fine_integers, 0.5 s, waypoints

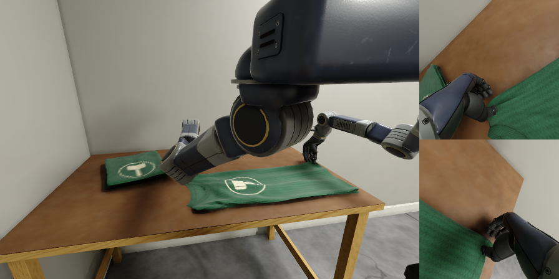R 647 -308 850, -27 0 -96, 96 0 -27, 28, tips 15 25 125, 21 68 125, 4 69 126, -13 69 122, -28 71 109. L 643 291 849, -27 -1 -96, -96 0 27, 26, tips 15 -26 125, 21 -68 125, 4 -68 125, -13 -68 122, -28 -70 109. Base. Camera -214 356 1275, 94 -15 -30, -16 -99 -2
64686,-30756,84966,-20771,-20784,2877,2810,1505,2531,12451,2103,6816,12518,397,6865,12556,-1276,6862,12188,-2779,7066,10943,64265,29106,84884,20730,-20723,-2795,2634,1514,-2641,12451,2070,-6775,12529,413,-6774,12536,-1261,-6815,12151,-2768,-6994,10927,0,0,0

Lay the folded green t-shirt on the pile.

65905,-30789,87152,-21345,-21371,1854,4348,1482,1744,12444,2106,7713,12518,394,7638,12550,-1279,7776,12192,-2780,7973,10948,65549,29024,87106,21336,-21326,-1749,4324,1489,-1777,12451,2077,-7694,12532,409,-7681,12542,-1265,-7777,12159,-2781,-7889,10935,-22,3,0
